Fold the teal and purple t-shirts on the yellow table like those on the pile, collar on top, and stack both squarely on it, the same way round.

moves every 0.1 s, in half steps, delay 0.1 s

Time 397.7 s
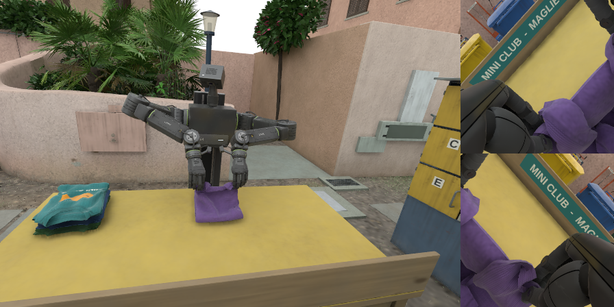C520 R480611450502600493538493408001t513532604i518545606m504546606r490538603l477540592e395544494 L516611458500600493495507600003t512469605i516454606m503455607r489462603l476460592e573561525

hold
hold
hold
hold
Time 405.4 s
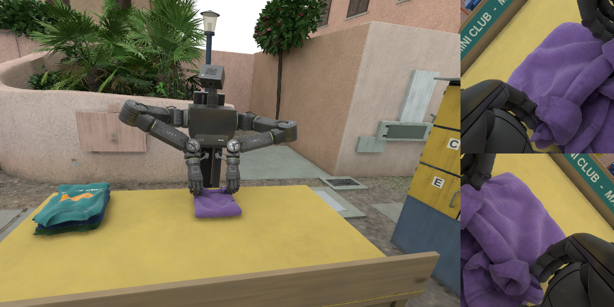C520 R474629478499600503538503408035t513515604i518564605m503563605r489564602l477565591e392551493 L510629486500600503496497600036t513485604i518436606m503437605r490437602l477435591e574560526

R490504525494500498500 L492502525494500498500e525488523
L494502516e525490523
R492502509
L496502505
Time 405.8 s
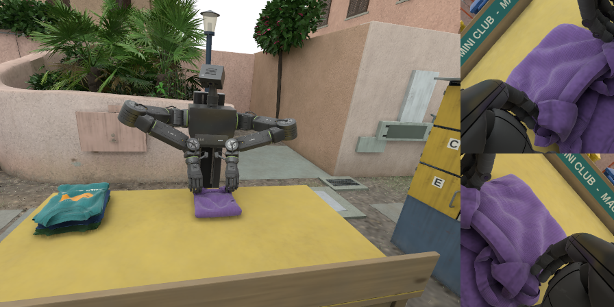C520 R473629482500600500538500408035t513515604i518564605m503563605r489564602l477565591e392552493 L509629490500600500496500600036t513485604i518436606m503437605r490437602l477435591e573559526

hold
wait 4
R496504499
L497504500
hold
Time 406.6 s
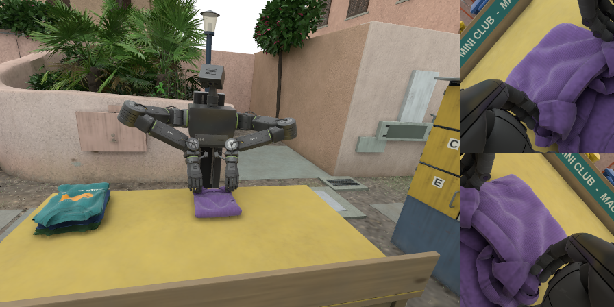C520 R473629482500600500538500408035t513515604i518564605m503563605r489564602l477565591e391552494 L509629490501600500496500600036t513485604i518436606m503437605r490437602l477435591e573558525

hold
hold
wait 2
R497502500500498500500 L496500499
R497502500499496502500 L496500499500504500500
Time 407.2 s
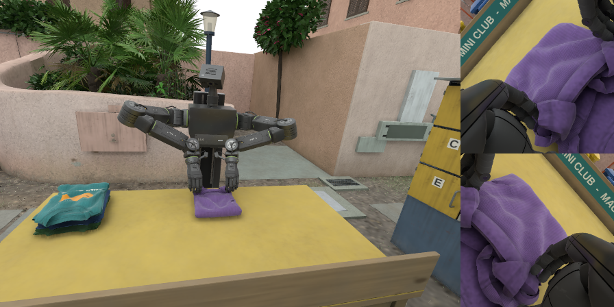C520 R473629482500600500538500408035t513515604i518564605m503563605r489564602l477565591e391552494 L509629490501600500496500600036t513485604i518436606m503437605r490437602l477435591e573559525

R497502503499494502500 L493500499500506500500
R499502504500492500500 L490500502500508500500
R501500508500490500500 L489500507499510502500
R501500511500490500500 L488500508499510502500
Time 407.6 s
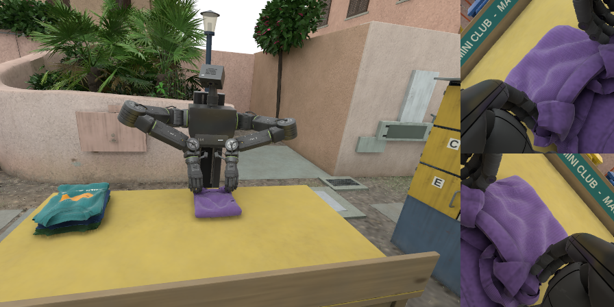C520 R473629483500600500541500409035t513515604i518564605m503563605r489564602l477565591e392552494 L508629490500600500499500600036t513485604i518436606m503437605r490437602l477435591e573558525

R501500514500488500500 L488500511500512500500
R502500517500488500500 L489500514500512500500
R501500521500488500500 L486500520500512500500
R498500527500490500500 L482500524500510500500
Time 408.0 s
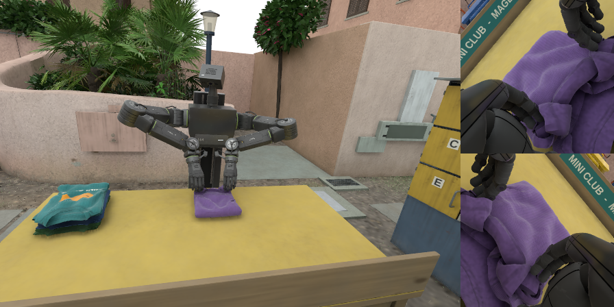C520 R474629485499600500548500412035t513515604i518564605m503563605r489564602l477565591e391552494 L506629492500600499506501600036t513485604i518436606m503437605r490437602l477435591e574558526

R496500530500492500500e541488485 L481500529500510500500
R495502532500492500500e541490485 L483500530
R493502531e544490484 L486500530500506500500
R494502529 L487502528
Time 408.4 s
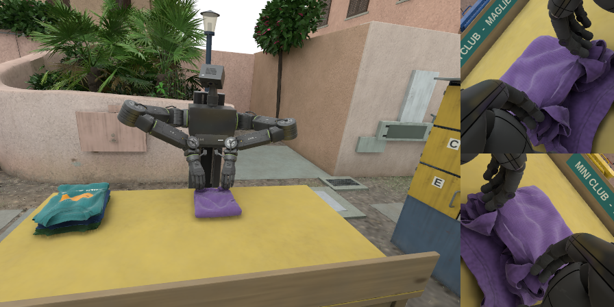C520 R474628490499600500551500414035t513515604i518564605m503563605r489564602l477565591e391551494 L504628496500600499510501599036t513485604i518436606m503437605r490437602l477435591e573559526

R492502525 L490502525
R493502521 L491502521
R493502515
hold
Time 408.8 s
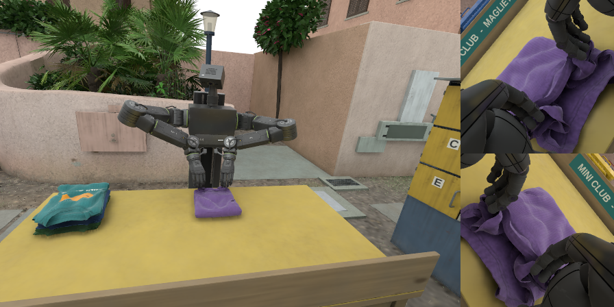C520 R474628494499600500552500415035t513515604i518564605m503563605r489564602l477565591e392552494 L503628500500600499511501599036t513485604i518436606m503437605r490437602l477435591e573559525

hold
hold
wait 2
R495490503500500497500t500494500i500506500m500506500r500506500l500505500 L496488507501500498500t500505500i500495500m500495500r500494500l500495500e533480530
R492474506t500492500i500507500m500508500r500508500l501506501 L495472512t500508500i500492500m500492500r500492500l501494501e527458530
